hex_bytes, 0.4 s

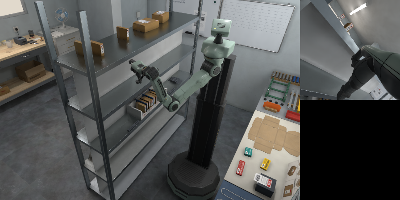R -106 773 1409, -19 78 60, -53 -60 60, 99, tips 20 -19 145, 27 50 77, 5 147 146, -13 45 71. Base. Camera 1440, 0 58 81, 100 -1 0

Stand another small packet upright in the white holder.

8C4CD95B38E79897A2251800800800800800800800800800800800800800800800
